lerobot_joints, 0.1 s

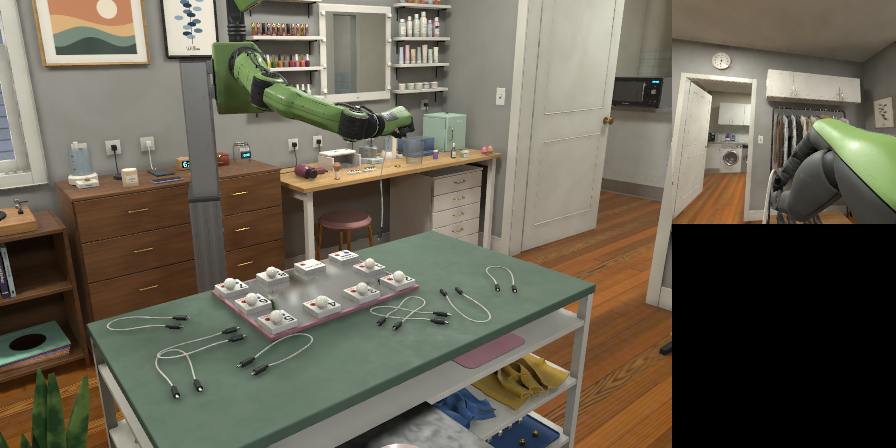R joints -12 79 50 66 108, 452 -585 1216, 53 62 -58, 79 -10 61, 1, tips 15 36 124, 16 58 125, 6 44 66, -10 42 58. Torso joints 861. Base. Camera -98 -2019 1415, 23 93 -29, 97 -24 -2
{"j1.pos": -11.6, "j2.pos": 79.2, "j3.pos": 49.7, "j4.pos": 66.3, "j5.pos": 108.1, "grip.pos": 1, "thumb_x.pos": 15.1, "thumb_y.pos": 35.9, "thumb_z.pos": 124.0, "index_x.pos": 16.4, "index_y.pos": 58.4, "index_z.pos": 125.4, "middle_x.pos": 6.1, "middle_y.pos": 44.5, "middle_z.pos": 65.7, "ring_x.pos": -10.2, "ring_y.pos": 42.4, "ring_z.pos": 58.5, "t1.pos": 861.5, "forward.pos": 0.0, "left.pos": 0.0, "turn_left.pos": 0.0}

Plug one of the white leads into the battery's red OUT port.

{"j1.pos": -11.6, "j2.pos": 79.2, "j3.pos": 49.7, "j4.pos": 66.4, "j5.pos": 108.1, "grip.pos": 0, "thumb_x.pos": 16.3, "thumb_y.pos": 41.4, "thumb_z.pos": 122.3, "index_x.pos": 17.0, "index_y.pos": 53.8, "index_z.pos": 124.1, "middle_x.pos": 6.1, "middle_y.pos": 44.5, "middle_z.pos": 65.9, "ring_x.pos": -10.2, "ring_y.pos": 42.3, "ring_z.pos": 58.1, "t1.pos": 861.5, "forward.pos": 0.0, "left.pos": 0.0, "turn_left.pos": 0.0}
